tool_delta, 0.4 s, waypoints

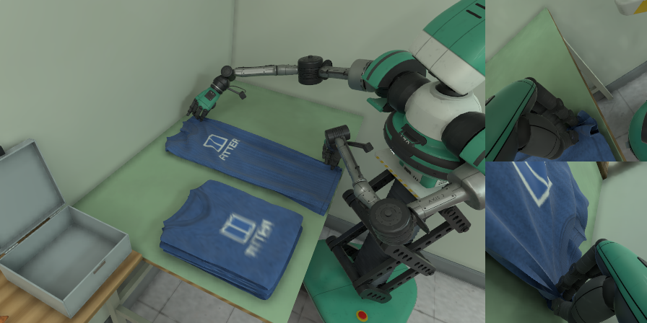R -122 767 1210, -37 91 16, -46 -3 -89, 2, tips 15 28 123, 21 46 124, 4 44 124, -12 47 121, -28 88 109. L 398 768 951, 0 100 0, -40 0 -92, 1, tips 15 -36 125, 23 -53 126, 2 -51 126, -12 -47 121, -27 -61 109. Base. Camera 792, 5 63 77, 100 -8 0

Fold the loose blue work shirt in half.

R499497501500500500498t501509498i499494498m500498498r500501501l500501499 L500499500500500500499t504470486i497518491m502509495r500499501l500499500 B500500500
